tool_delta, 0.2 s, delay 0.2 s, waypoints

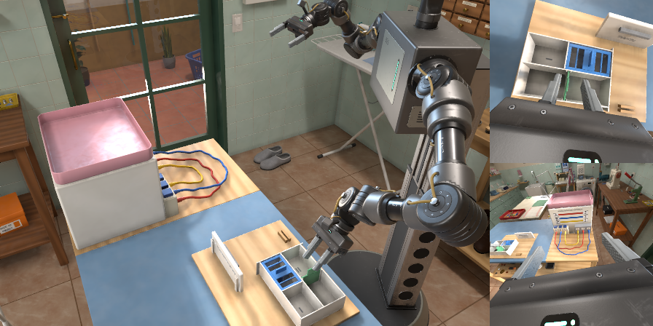R 146 537 1604, -79 31 -53, -58 -10 81, 110. L 188 895 768, -54 79 -27, -44 0 90, 38. Camera 1010, 0 58 81, 100 0 0

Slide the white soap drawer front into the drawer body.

R500500501499500500500 L535525513481500525500
